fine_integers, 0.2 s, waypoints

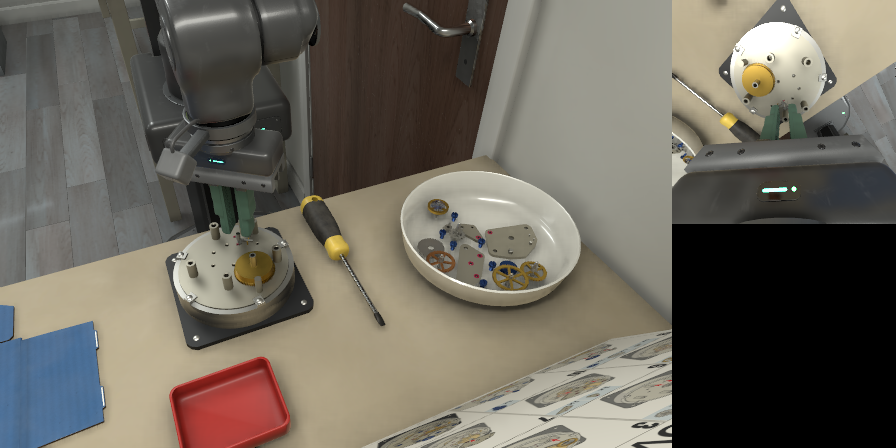R 521 -45 66, 0 0 -100, -55 -84 0, 12. Camera 975 -101 485, -68 27 -69, 36 93 1
52072,-4510,6562,30083,-8932,-17,1246

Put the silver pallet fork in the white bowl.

52077,-4510,5690,30086,-8932,-10,1246
